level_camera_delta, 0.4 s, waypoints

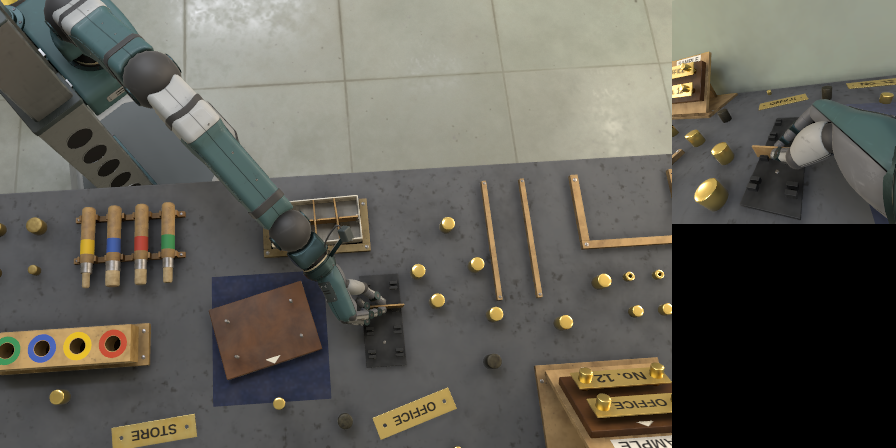R 94 1173 162, 80 60 -3, -5 1 -100, 0, tips 15 39 124, 17 53 126, 6 43 73. Base. Camera 1207, 1 96 27, 100 -1 0

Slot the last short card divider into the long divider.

R500461501500499501500t500506499i500496499m500500496 B500500500
